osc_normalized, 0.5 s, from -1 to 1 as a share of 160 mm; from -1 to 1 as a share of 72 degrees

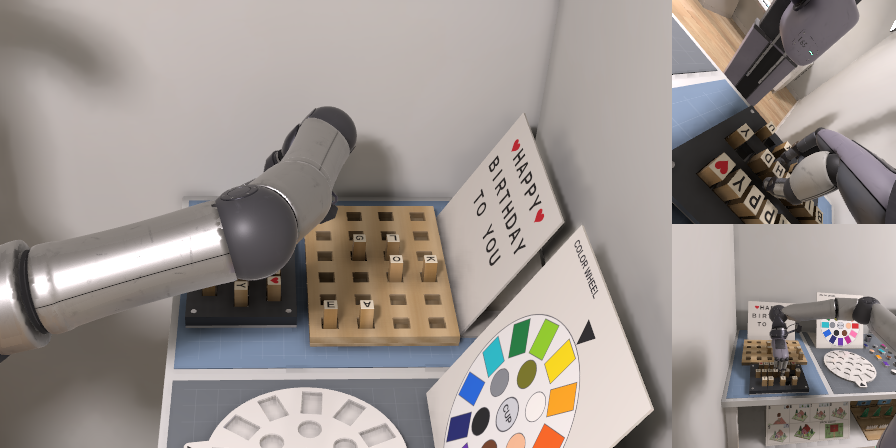R 458 -73 42, -3 2 -100, -80 60 3, 9, tips 13 24 105, 13 54 107, 6 37 56, -8 35 49. Base. Camera -194 -986 927, 53 60 -60, 77 -64 4

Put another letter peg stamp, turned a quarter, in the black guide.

[0.035, -0.089, 0.205, -0.004, -0.003, -0.112, 0.62, -0.001, -0.010, -0.007, -0.002, 0.017, -0.012, 0.001, 0.007, 0.024, 0.000, -0.008, 0.036, 0.000, 0.000, 0.000]
